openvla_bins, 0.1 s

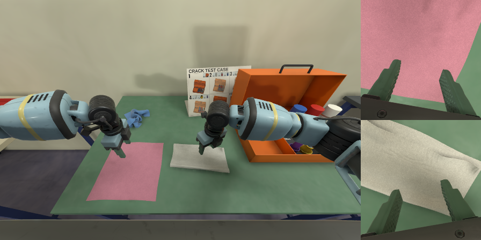R 120 128 540, -2 71 71, 87 -34 35, 56. L -233 119 506, 0 71 70, 1 -70 71, 56. Base. Head 0 44. Camera 550, 0 -72 -70

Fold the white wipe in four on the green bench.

126 128 128 126 136 138 123 117 130 127 128 128 128 131 128 128 128 128 128
